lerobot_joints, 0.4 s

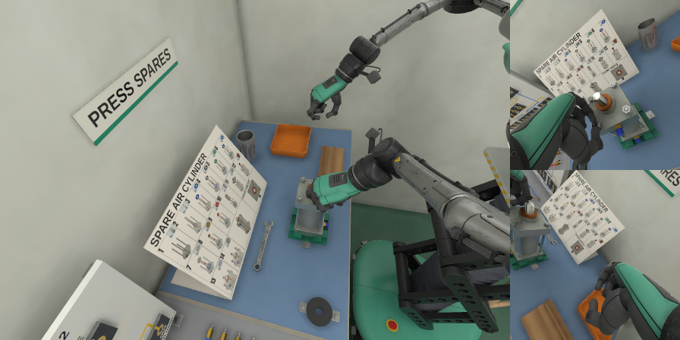R joints 113 69 -123 115 75 -40 28, 480 -226 230, -1 1 -100, 90 43 0, 8, tips 17 30 106, 18 64 108, 6 44 74, -10 40 66, -21 39 60. L joints 108 34 -124 120 49 -66 106, 444 76 187, 0 0 -100, -100 -9 0, 1, tips 17 -35 106, 18 -58 108, 6 -43 64, -10 -41 57, -22 -41 52. Torso joints 358. Base. Camera 475 452 729, 25 -63 -74, -96 -26 -10
{"right_j1.pos": 112.5, "right_j2.pos": 68.8, "right_j3.pos": -123.0, "right_j4.pos": 114.9, "right_j5.pos": 74.8, "right_j6.pos": -40.3, "right_j7.pos": 28.0, "right_grip.pos": 9, "right_thumb_x.pos": 17.1, "right_thumb_y.pos": 30.4, "right_thumb_z.pos": 106.3, "right_index_x.pos": 17.6, "right_index_y.pos": 63.6, "right_index_z.pos": 107.7, "right_middle_x.pos": 6.5, "right_middle_y.pos": 43.8, "right_middle_z.pos": 73.9, "right_ring_x.pos": -9.7, "right_ring_y.pos": 40.5, "right_ring_z.pos": 66.2, "right_little_x.pos": -21.5, "right_little_y.pos": 39.1, "right_little_z.pos": 59.5, "left_j1.pos": 108.1, "left_j2.pos": 34.0, "left_j3.pos": -124.3, "left_j4.pos": 119.9, "left_j5.pos": 48.7, "left_j6.pos": -66.0, "left_j7.pos": 106.0, "left_grip.pos": 1, "left_thumb_x.pos": 16.7, "left_thumb_y.pos": -34.5, "left_thumb_z.pos": 105.6, "left_index_x.pos": 18.3, "left_index_y.pos": -58.1, "left_index_z.pos": 107.9, "left_middle_x.pos": 6.3, "left_middle_y.pos": -43.5, "left_middle_z.pos": 64.2, "left_ring_x.pos": -9.7, "left_ring_y.pos": -41.0, "left_ring_z.pos": 57.4, "left_little_x.pos": -21.7, "left_little_y.pos": -41.0, "left_little_z.pos": 52.0, "t1.pos": 358.2, "forward.pos": 0.0, "left.pos": 0.0, "turn_left.pos": 0.0}

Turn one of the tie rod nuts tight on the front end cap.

{"right_j1.pos": 112.5, "right_j2.pos": 68.8, "right_j3.pos": -123.1, "right_j4.pos": 114.8, "right_j5.pos": 74.9, "right_j6.pos": -40.2, "right_j7.pos": 27.8, "right_grip.pos": 8, "right_thumb_x.pos": 17.3, "right_thumb_y.pos": 30.5, "right_thumb_z.pos": 106.3, "right_index_x.pos": 17.5, "right_index_y.pos": 63.5, "right_index_z.pos": 107.5, "right_middle_x.pos": 6.4, "right_middle_y.pos": 43.1, "right_middle_z.pos": 73.4, "right_ring_x.pos": -9.7, "right_ring_y.pos": 40.4, "right_ring_z.pos": 65.9, "right_little_x.pos": -21.1, "right_little_y.pos": 39.2, "right_little_z.pos": 59.0, "left_j1.pos": 109.1, "left_j2.pos": 38.7, "left_j3.pos": -126.1, "left_j4.pos": 120.7, "left_j5.pos": 46.3, "left_j6.pos": -54.4, "left_j7.pos": 91.8, "left_grip.pos": 2, "left_thumb_x.pos": 16.8, "left_thumb_y.pos": -33.5, "left_thumb_z.pos": 105.6, "left_index_x.pos": 18.3, "left_index_y.pos": -59.1, "left_index_z.pos": 107.9, "left_middle_x.pos": 6.3, "left_middle_y.pos": -43.5, "left_middle_z.pos": 64.9, "left_ring_x.pos": -9.9, "left_ring_y.pos": -41.0, "left_ring_z.pos": 57.8, "left_little_x.pos": -21.7, "left_little_y.pos": -41.1, "left_little_z.pos": 52.8, "t1.pos": 358.4, "forward.pos": 0.1, "left.pos": -0.1, "turn_left.pos": 0.0}
